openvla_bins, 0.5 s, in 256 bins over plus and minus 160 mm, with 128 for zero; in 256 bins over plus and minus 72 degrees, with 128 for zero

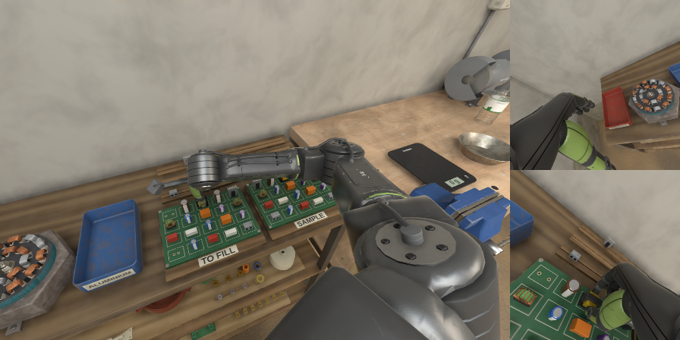R -157 86 656, 0 74 67, -38 -62 69, 9, tips 14 31 124, 15 64 125, 7 45 63, -10 43 56, -22 42 51. L -569 156 149, 0 73 69, 66 51 -55, 96, tips 15 12 123, 21 -106 124, 4 -106 125, -13 -107 122, -28 -104 102. Base. Head -42 43. Camera 546, 0 -73 -69

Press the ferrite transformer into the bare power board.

128 126 126 128 128 128 0 128 128 128 128 128 128 128 128 128 128 128 128 128 128 128 128 128 128 128 128 128 255 128 128 128 128 128 128 128 128 128 128 128 128 128 128 128 128 128 128 128 128
